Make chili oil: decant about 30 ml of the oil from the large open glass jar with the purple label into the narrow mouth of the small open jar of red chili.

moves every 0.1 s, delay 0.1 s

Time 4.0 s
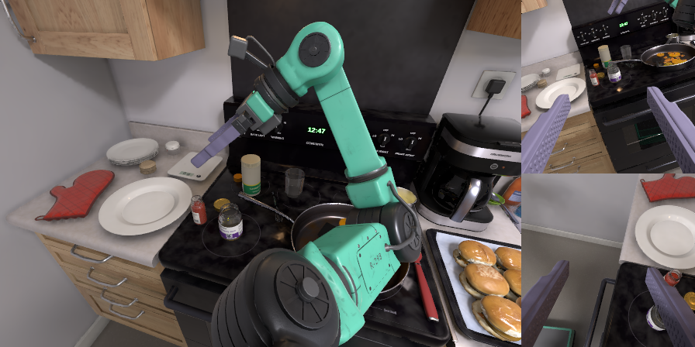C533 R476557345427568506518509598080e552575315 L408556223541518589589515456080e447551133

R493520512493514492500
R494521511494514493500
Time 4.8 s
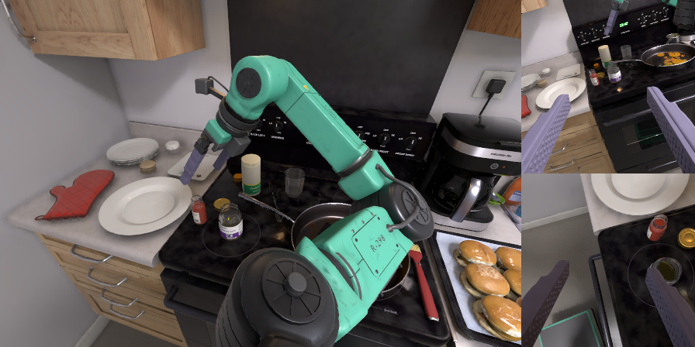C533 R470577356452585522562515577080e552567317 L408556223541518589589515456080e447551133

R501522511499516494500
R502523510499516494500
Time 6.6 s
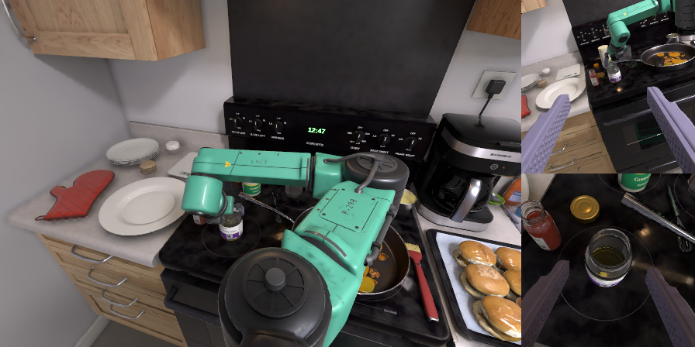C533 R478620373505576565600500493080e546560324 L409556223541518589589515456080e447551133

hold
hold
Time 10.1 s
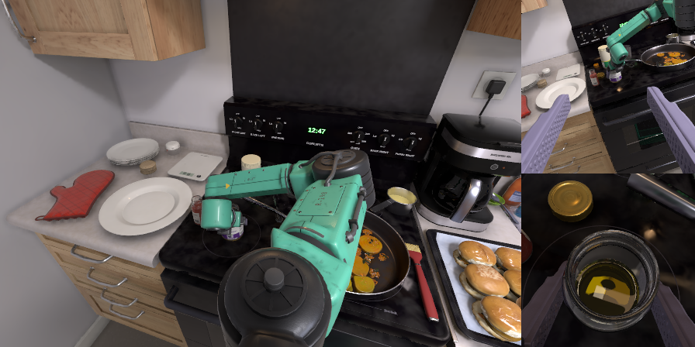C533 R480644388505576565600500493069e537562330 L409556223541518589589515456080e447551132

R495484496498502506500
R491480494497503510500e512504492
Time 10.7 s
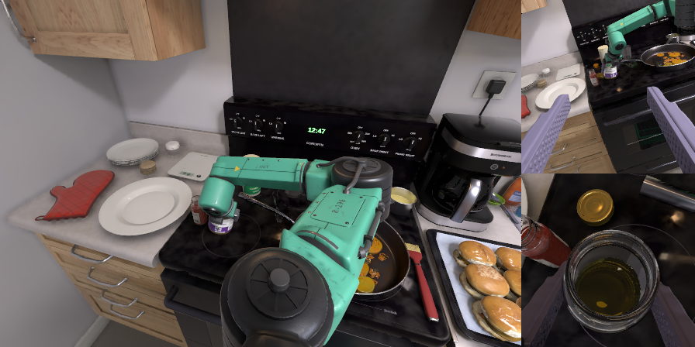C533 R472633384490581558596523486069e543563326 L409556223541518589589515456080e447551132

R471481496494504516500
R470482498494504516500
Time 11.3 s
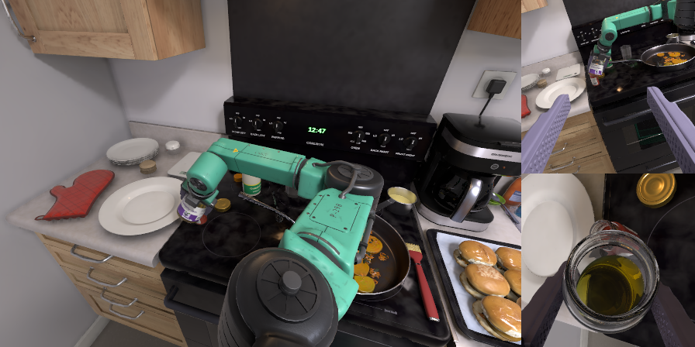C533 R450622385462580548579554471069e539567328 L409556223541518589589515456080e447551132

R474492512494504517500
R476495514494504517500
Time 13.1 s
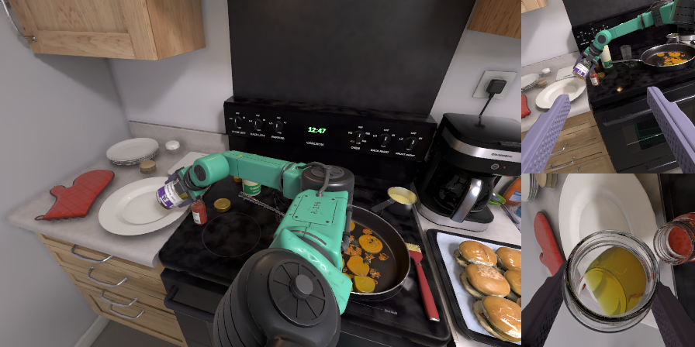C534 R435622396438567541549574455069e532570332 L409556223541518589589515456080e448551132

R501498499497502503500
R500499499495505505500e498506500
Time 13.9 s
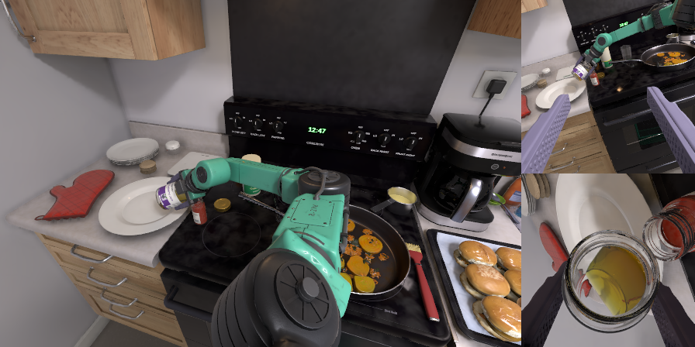C534 R433625397434564540532571437069e531573331 L409556223541518589589515456080e448551132

R501497499496504506500
R501497499496503506500
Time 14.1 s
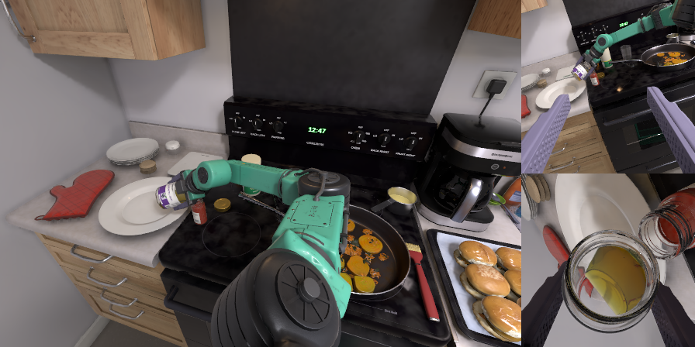C534 R433625397433562540526571434069e531574331 L409556223541518589589515456080e448551132

R501496499497502505500
R501496499498501503500
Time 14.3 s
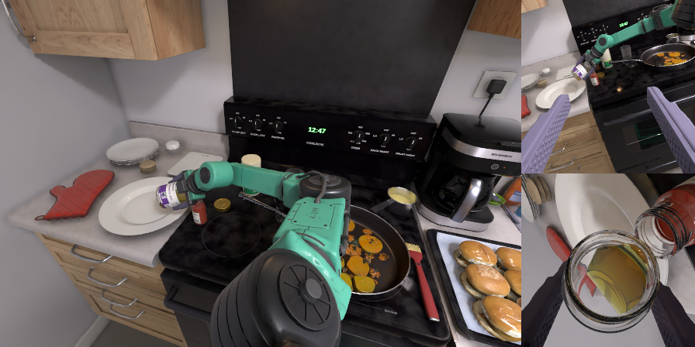C534 R433624397431561539522570432069e532575331 L409556223541518589589515456080e447551132

R501497499499500502500
R501497499500500502500
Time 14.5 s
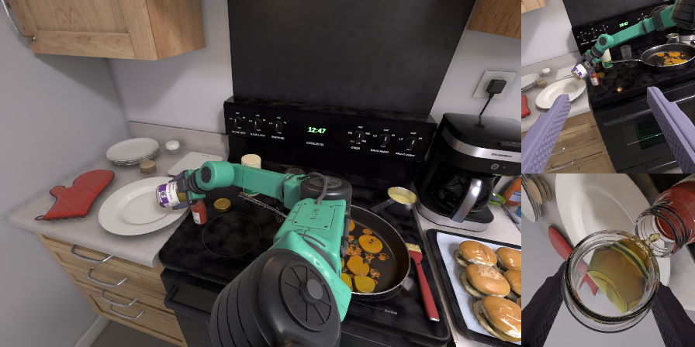C534 R433624397430560539521569431069e532575330 L409556223541518589589515456080e447551132

hold
R502497498500501501500
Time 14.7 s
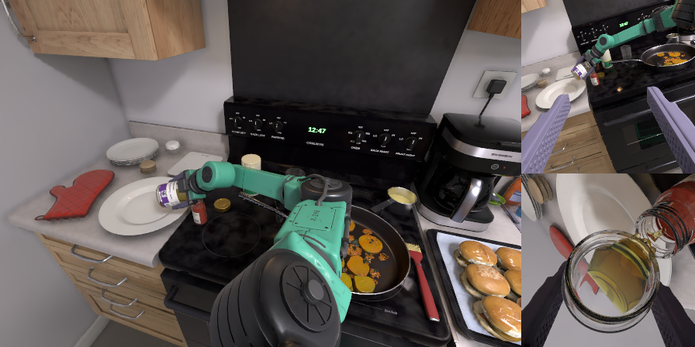C534 R433624397430559539520569431069e532576330 L409556223541518589589515456080e448551132

hold
R501497498500500501500
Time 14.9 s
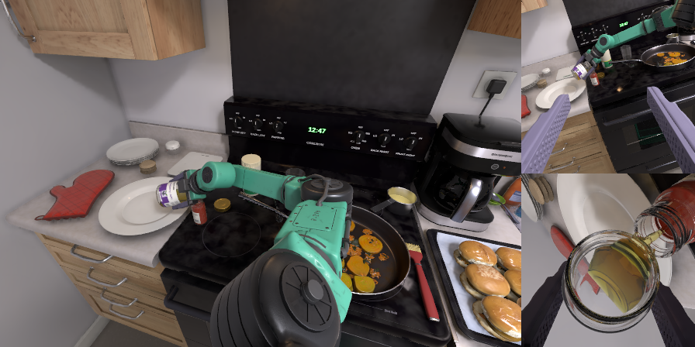C534 R433624397430559539519569431069e532576330 L409556223541518589589515456080e447551132

hold
R501498499499500501500
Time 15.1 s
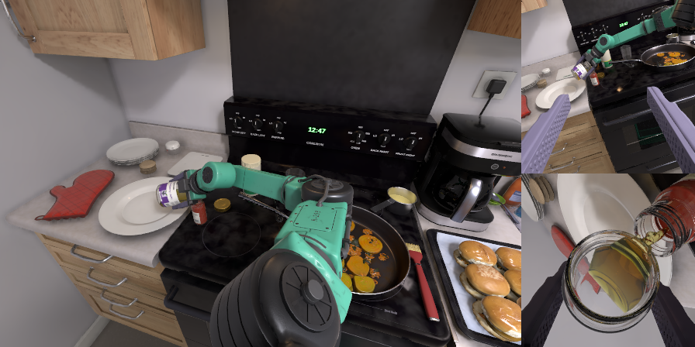C534 R433624397429559539519570431069e532576330 L409556223541518589589515456080e447551132

hold
R501497499500500501500
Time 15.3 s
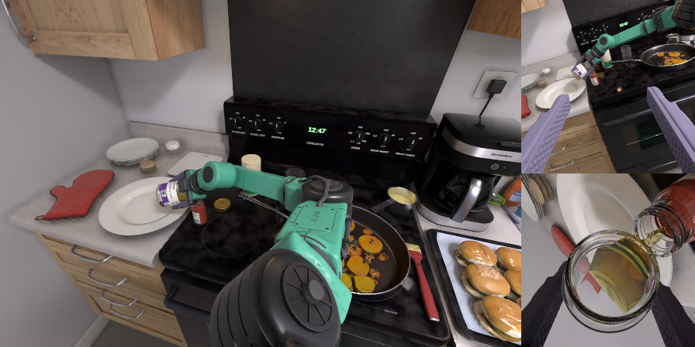C534 R433624397429559539519569430069e532576330 L409556223541518589589515456080e448551132

hold
R501498498500501501500
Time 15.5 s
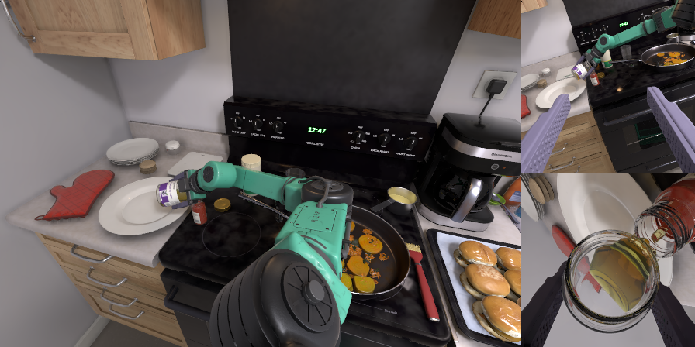C534 R433624397428558539518569430069e532577330 L409556223541518589589515456080e447551132

R501498498
R502497499500500501500
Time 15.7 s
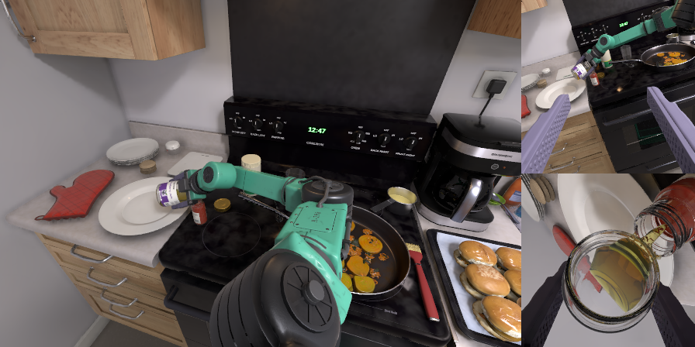C534 R433624397429558539517569430069e532577330 L409556223541518589589515456080e447551132

hold
R501498498500500501500
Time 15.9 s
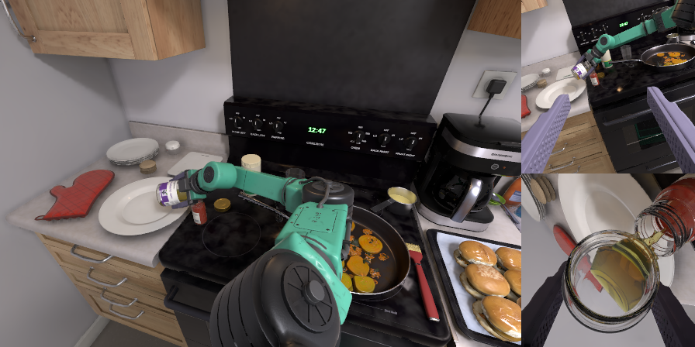C534 R433623397428557539517569430069e533577329 L409556223541518589589515456080e447551132

R501498498
R501498499499500501500
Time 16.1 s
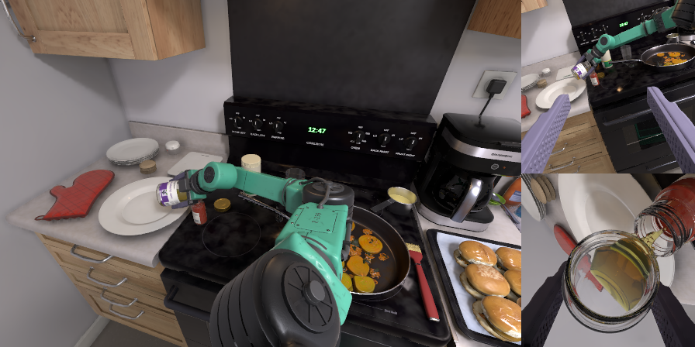C534 R433623397428557539517569430069e533577329 L409556223541518589589515456080e447551132

R501497499
hold
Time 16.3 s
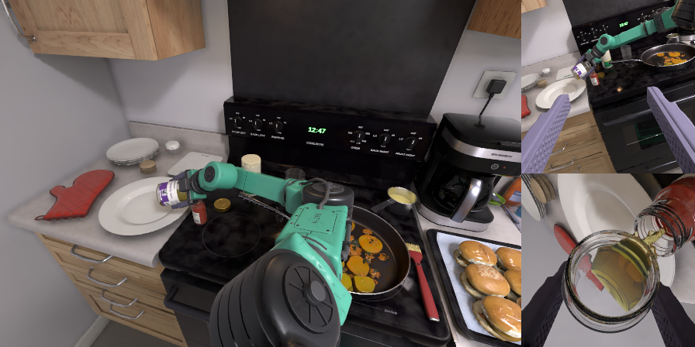C534 R433623397427557538516568429069e533578329 L409556223541518589589515456080e447551132

hold
hold
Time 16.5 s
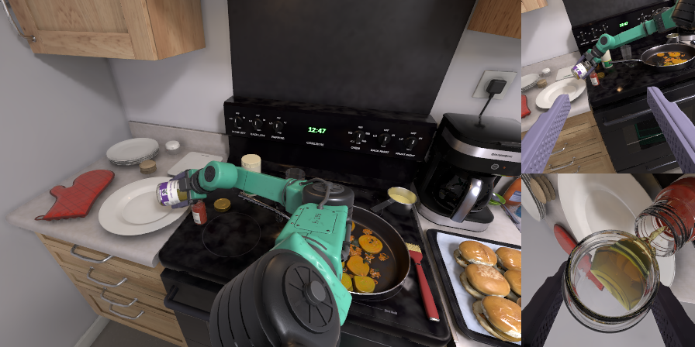C534 R433623397427557538516569429069e533578329 L409556223541518589589515456080e447551132

hold
R501498498500500501500
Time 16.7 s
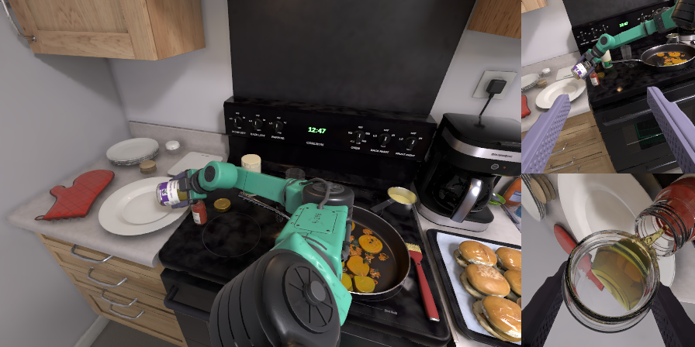C534 R433623397427557538516569429069e533578329 L409556223541518589589515456080e447551132

hold
R501497499500501501500
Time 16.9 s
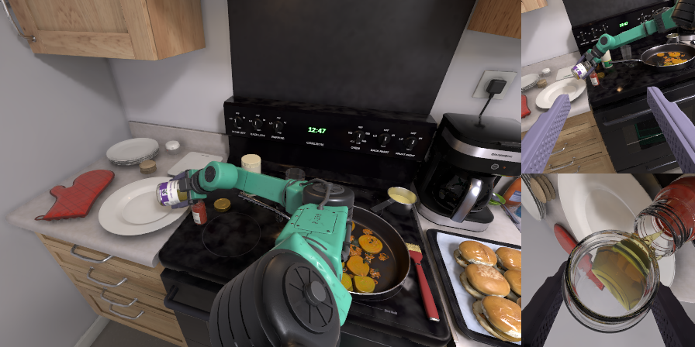C534 R433623397427557538516569429069e533578329 L409556223541518589589515456080e447551132

hold
R501497498500500501500
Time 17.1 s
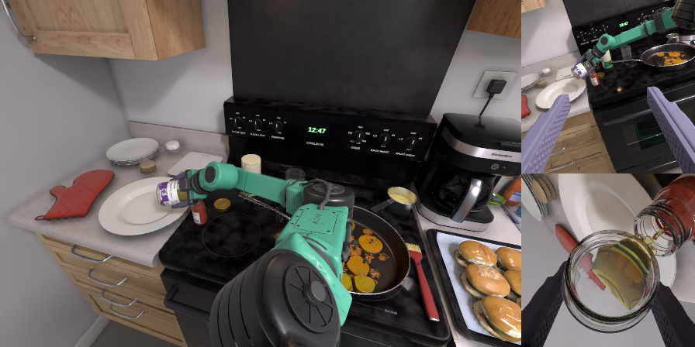C534 R433623397427556539515569429069e533578329 L409556223541518589589515456080e447551132

R501497498500500502500
hold
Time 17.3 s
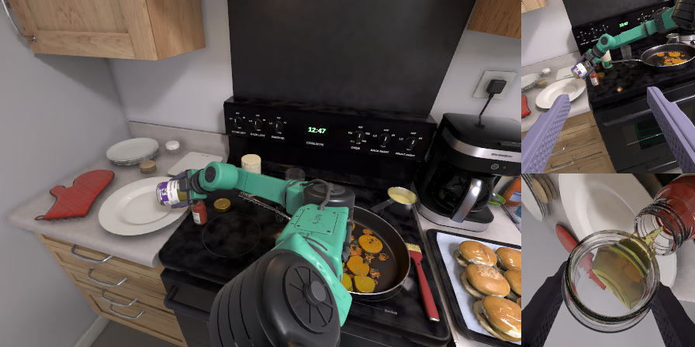C534 R433623397426555539514569429069e533578329 L409556223541518589589515456080e448551132

hold
R502498499499500501500
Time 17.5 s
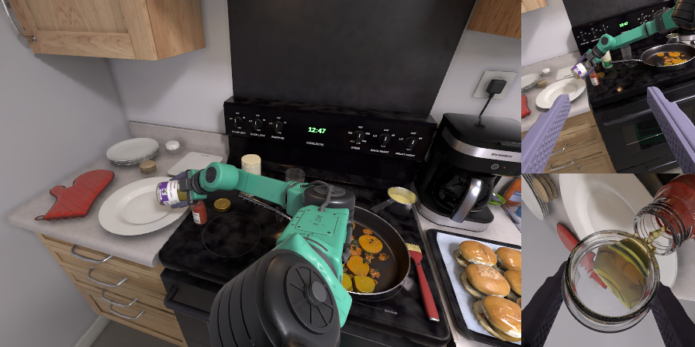C534 R433623397426555539514569429069e533579329 L409556223541518589589515456080e447551132

hold
R501499499501500499500
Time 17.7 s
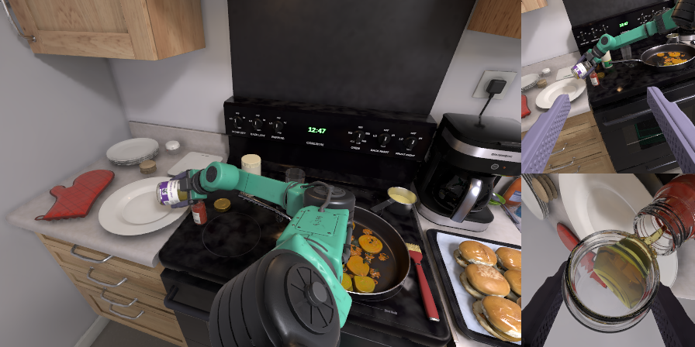C534 R433623397426555538513568428069e533579329 L409556223541518589589515456080e447551132

R501500498502499496500
R501501497503498494500
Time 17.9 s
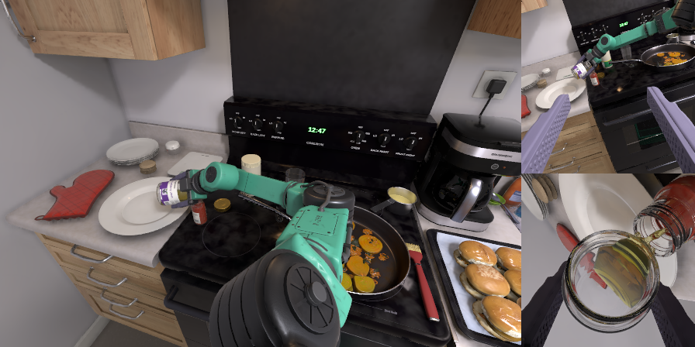C534 R433623397427557539516569429069e533578329 L409556223541518589589515456080e447551132

R501501497504498493500
R501502498504498492500
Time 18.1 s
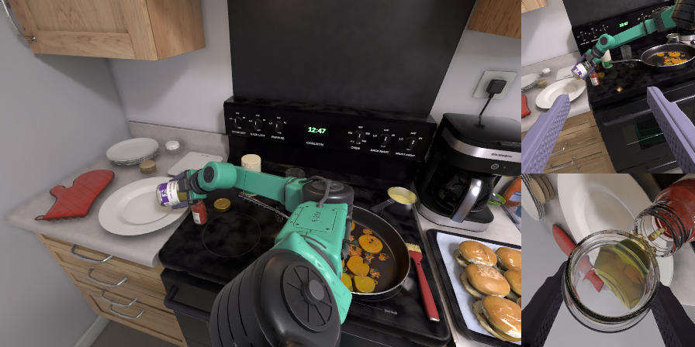C534 R433624397429559539519569431069e532577330 L409556223541518589589515456080e447551132

R500501498504497493500
R501501498504497495500
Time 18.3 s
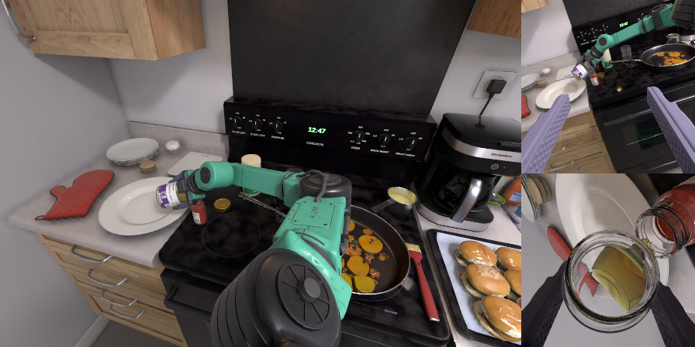C534 R433625397432562540525570433069e532574331 L409556223541518589589515456080e447551132

R502499498503498496500
hold
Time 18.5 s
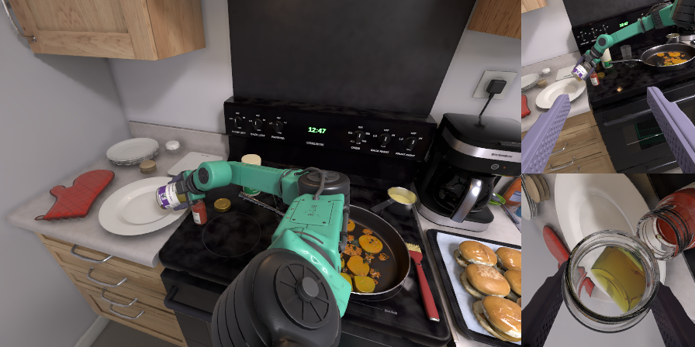C534 R433625397434563540530571436069e531572332 L409556223541518589589515456080e448551132

R501498498
hold
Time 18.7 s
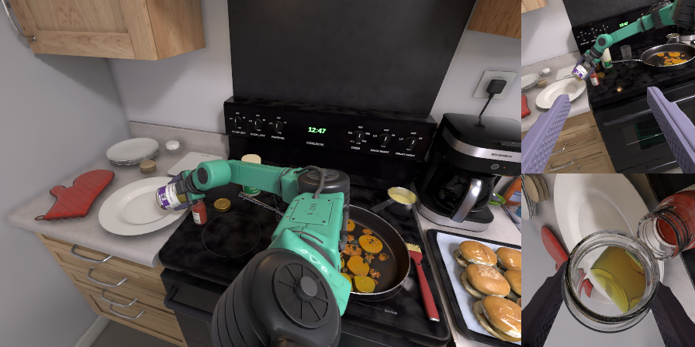C534 R433625396434564540530571436069e531572332 L409556223541518589589515456080e447551132

hold
hold
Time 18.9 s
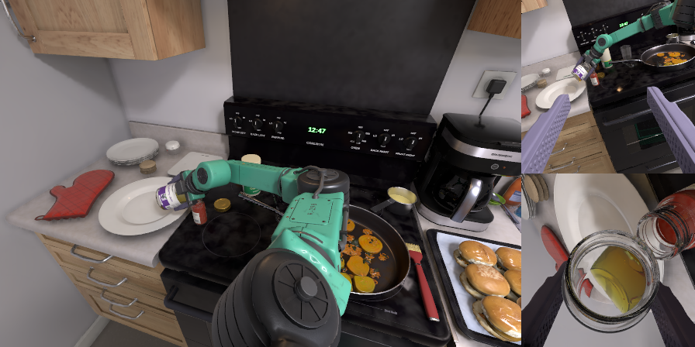C534 R433625396434564540530571436069e531572332 L409556223541518589589515456080e447551132

hold
hold
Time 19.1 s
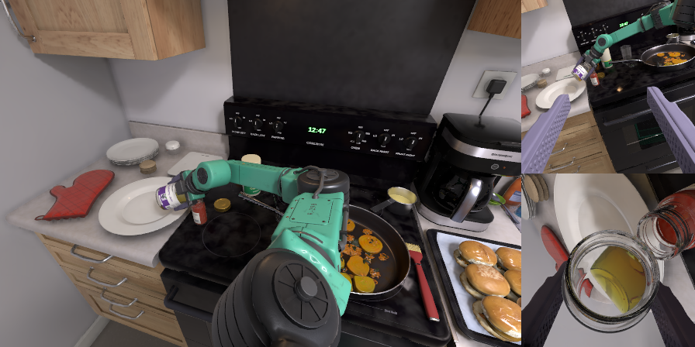C534 R433625396434564540530571436069e531572332 L409556223541518589589515456080e448551132

R503494495502498497500
R506490492503497493500
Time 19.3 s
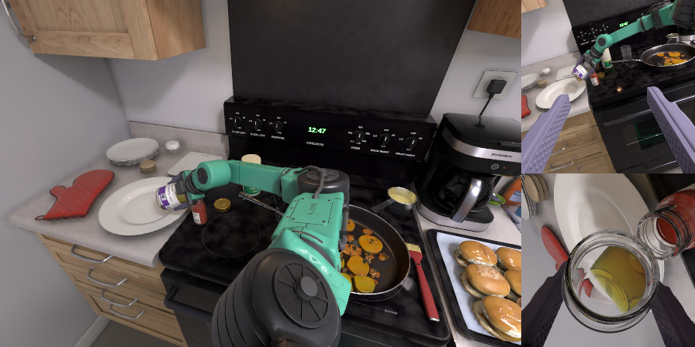C534 R434624396435564540532571437069e531571332 L409556223541518589589515456080e448551132

R511489487505496489500
R514489484506494486500e507493498
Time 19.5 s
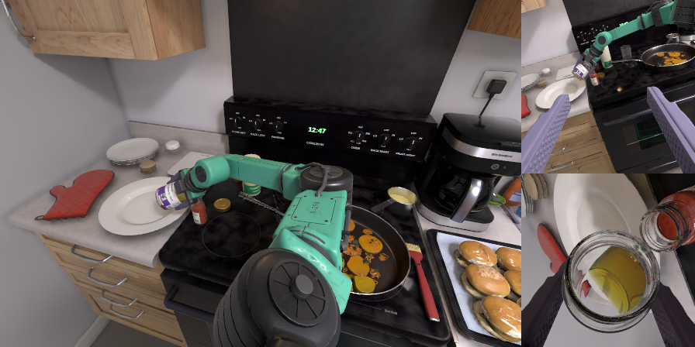C534 R435623394438567540537571440069e532570331 L409556223541518589589515456080e448551132

R518492484506494484500e507497497
R521496484507494484500e509495496
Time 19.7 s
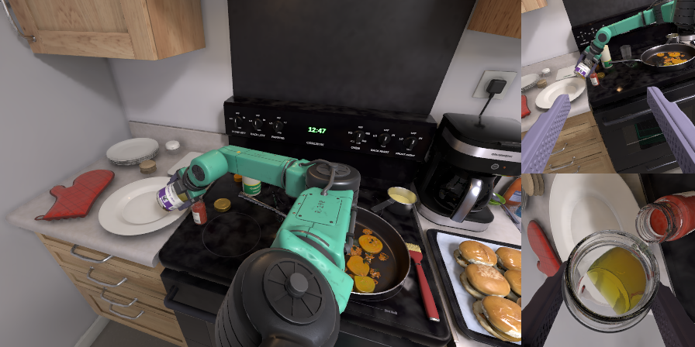C533 R439621390446573541551568447069e535568331 L409556223541518589589515456080e447551132

R523501485507494485500e509493496
R525504486506495484500e508496496
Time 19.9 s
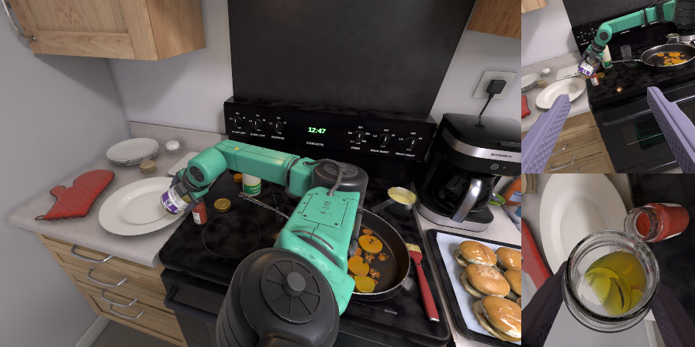C533 R443621388451576543558565451069e536568330 L409556223541518589589515456080e448551132

R527506488506495484500
R528508490507494484500
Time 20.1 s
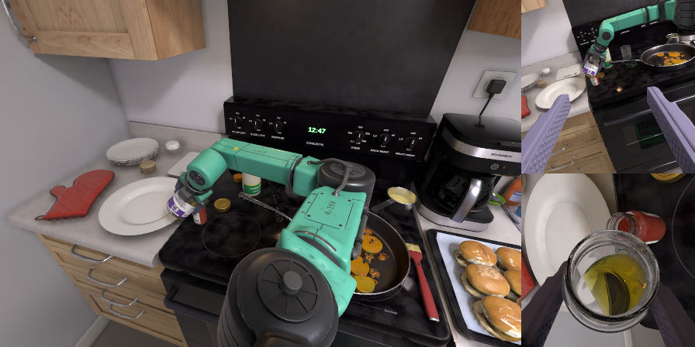C534 R450623385460580545570558458069e539566328 L409556223541518589589515456080e447551132

R529510492507494484500
R529510495506494484500
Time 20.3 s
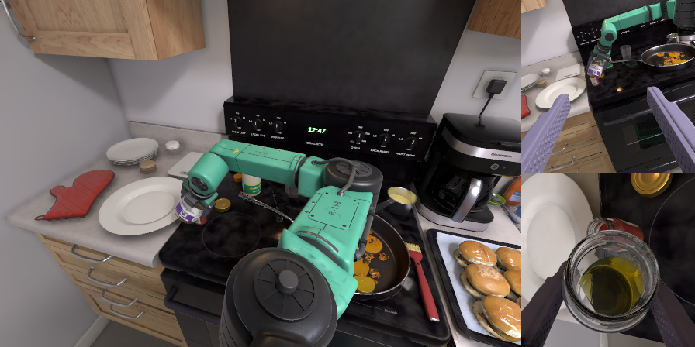C533 R456625383468582548579551465069e541565327 L409556223541518589589515456080e447551132

R529511497506494485500
R528512499506494485500
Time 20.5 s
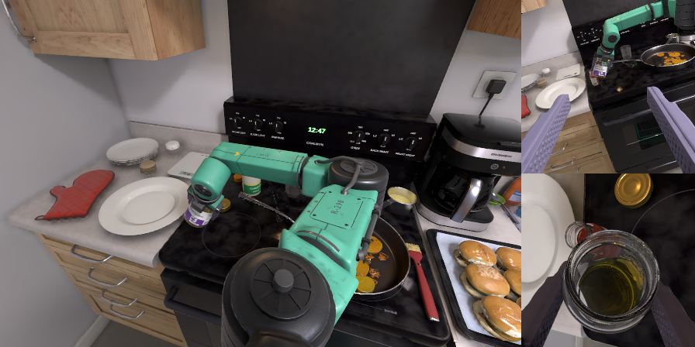C533 R462628383476583551586543471069e542563326 L409556223541518589589515456080e447551132

R527513501506494484500
R526513503507495484500e498496501
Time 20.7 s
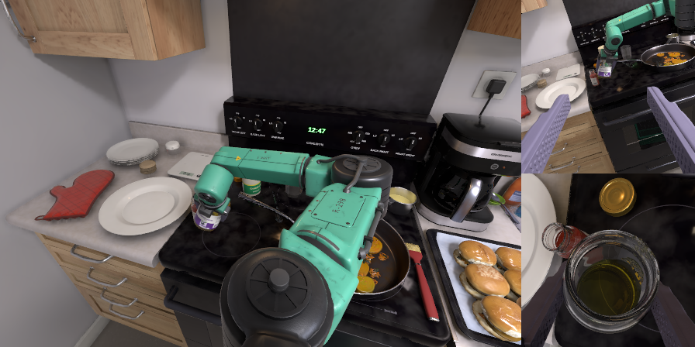C533 R468631383483583554592533477069e543561326 L409556223541518589589515456080e447551132

R524513504507495485500e499498501
R522514504506494485500e495497503
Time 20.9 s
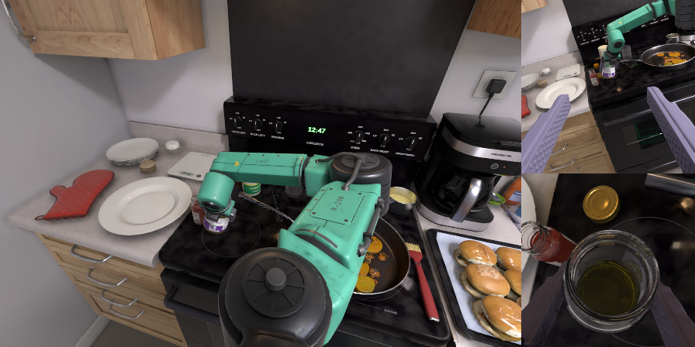C534 R473635385491581558596523483069e543561326 L409556223541518589589515456080e447551132

R518514505506494485500e491496506
R515513505506495485500e489498508
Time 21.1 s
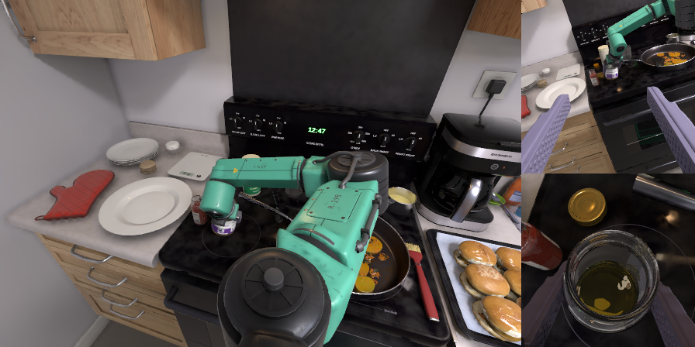C533 R477638386497579561599512488069e541560328 L409556223541518589589515456080e447551132

R510511503505496489500
R505509501503497493500
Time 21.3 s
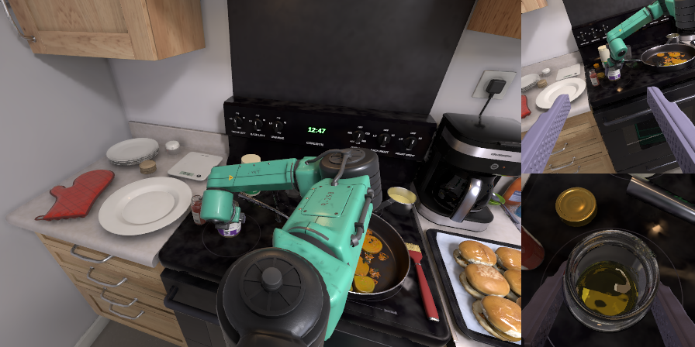C534 R479641387503577564600503492069e538560329 L409556223541518589589515456080e447551132

R504506499502499496500
R503503499
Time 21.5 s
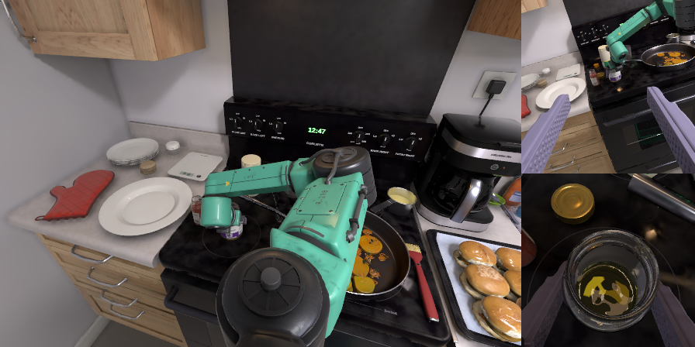C534 R480643387505575565600500493069e537560330 L409557223541518589589515456080e447551132

R501501499
hold
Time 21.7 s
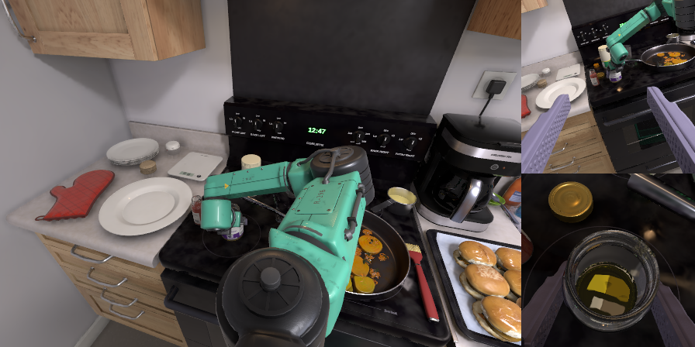C533 R480644388505575566600500493069e536560330 L409556223541518589589515456080e447551132

hold
hold
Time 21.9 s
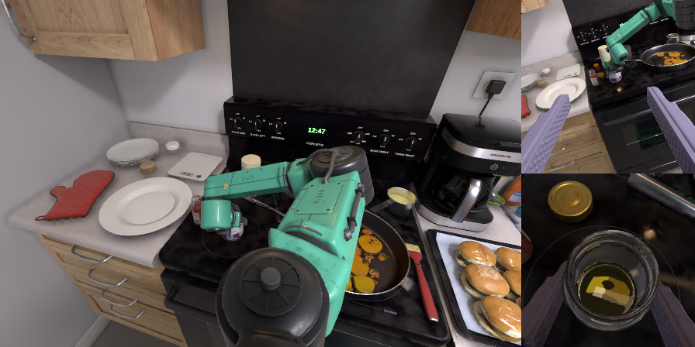C533 R480644388505575566600500493069e536560331 L409556223541518589589515456080e447551132

hold
hold
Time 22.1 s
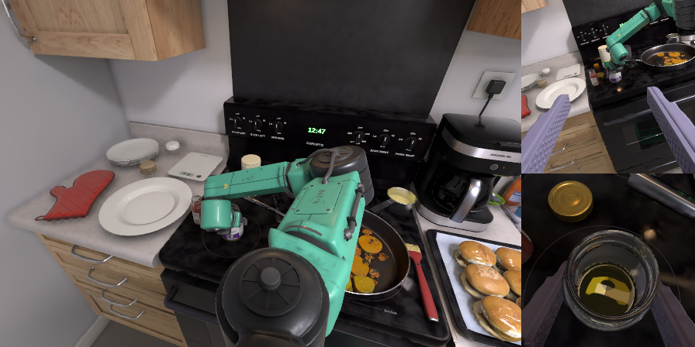C533 R480644387505575565600500493069e536560330 L409556223541518589589515456080e447551132

R500499499
hold
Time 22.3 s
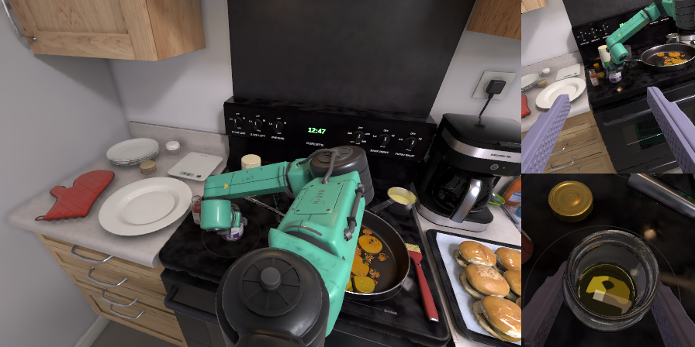C533 R480644387505575565600500493069e536560331 L409556223541518589589515456080e447551132

hold
hold
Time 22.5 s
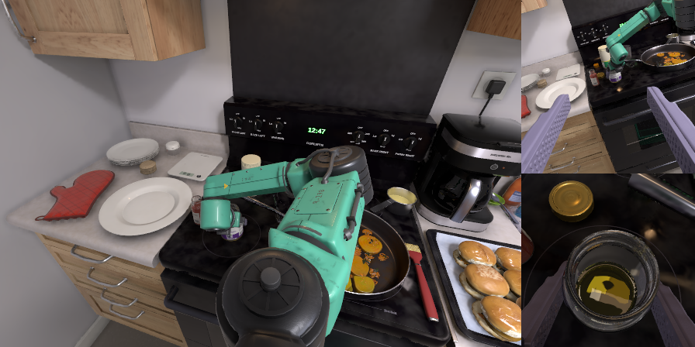C533 R480644388505575565600500493069e536560331 L409556223541518589589515456080e447551132

R501500499500500500511
hold
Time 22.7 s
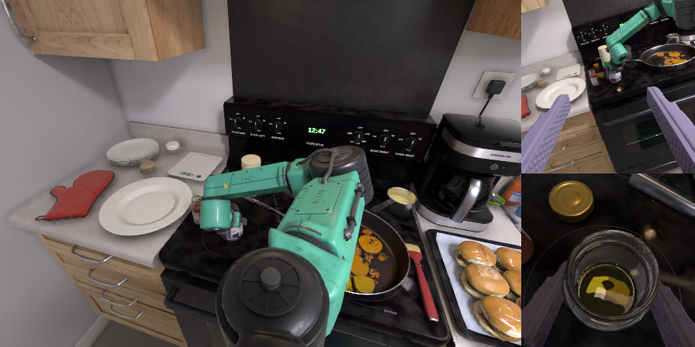C533 R480644388505575565600500493069e536560331 L409556223541518589589515456080e447551132

hold
R501499500
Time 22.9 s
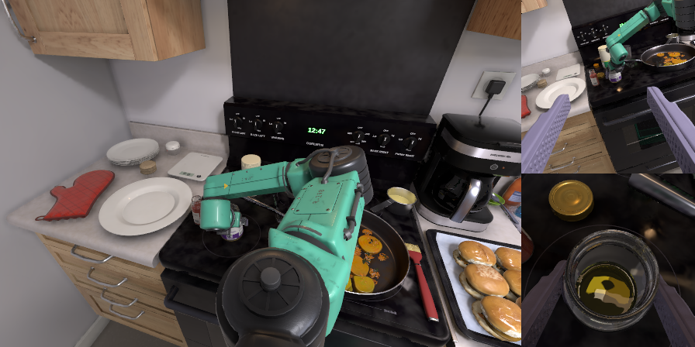C533 R480644387505576565600500493080e536560331 L409556223541518589589515456080e447551133

R501495497
R500489491
